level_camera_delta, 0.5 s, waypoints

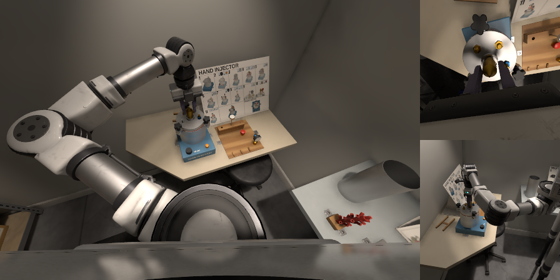R -88 412 445, 0 100 0, 94 0 34, 33. Base. Head -1 55. Camera 624, 0 82 57, 100 0 0

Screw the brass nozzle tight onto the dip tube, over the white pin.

R500500500500369500500 B500500500 E500500
